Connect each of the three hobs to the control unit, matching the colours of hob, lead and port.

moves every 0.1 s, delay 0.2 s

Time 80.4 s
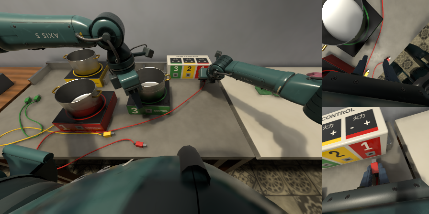C549 R562603394502576564600500497018e594547293 L477577323512599499540494409045e398521307 E511549

L477516491500507505500
L485511493500505503500
L493505497
hold
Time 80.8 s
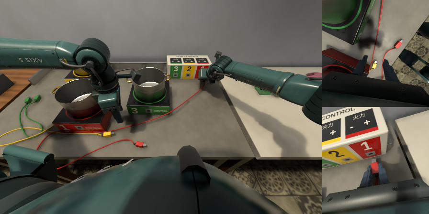C549 R562604394502576565600500497018e594547293 L463587318501600500524500403045e390525301 E511549

hold
hold
R498500504500499500500
R496500509
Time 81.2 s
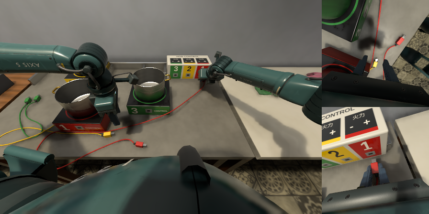C549 R562604394502576564600500497018e594547293 L461589317500600500522500402045e389526300 E511549

R496501510500499500500
R498500508
R500500507
R500500506
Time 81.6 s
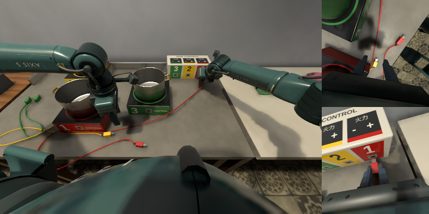C549 R561604397501577564600500499018e591547294 L461589317500600500522500402045e389526300 E511549

R500500506
R500499506
R500499507
hold
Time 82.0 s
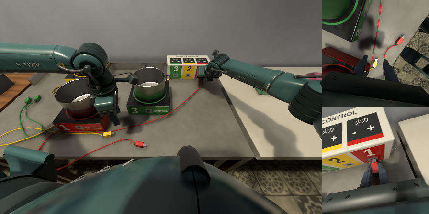C548 R561604399501577564600500498018e589548296 L461589317500600500522500402045e389526300 E511549

hold
R500500500
R500500494
R500501490
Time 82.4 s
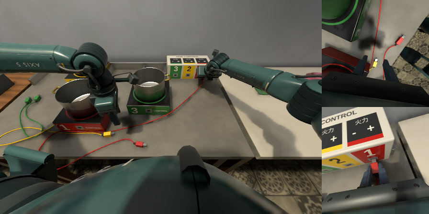C548 R561604399501577564600500498018e588548296 L461589317500600500522500402045e389526300 E511549

R500499490
R500500494
hold
hold
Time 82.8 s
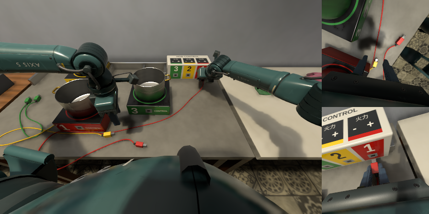C549 R561604396501576565600500499018e592547294 L461589317500600500522500402045e389526300 E511549

hold
R500502505
R500503509500499500500
R500502509
R500500507
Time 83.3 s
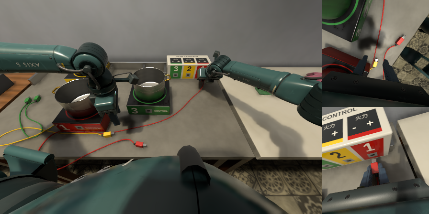C549 R561604396501576564600500499018e592547294 L461589317500600500522500402045e389526300 E511549

R500500506
R500500506
hold
hold
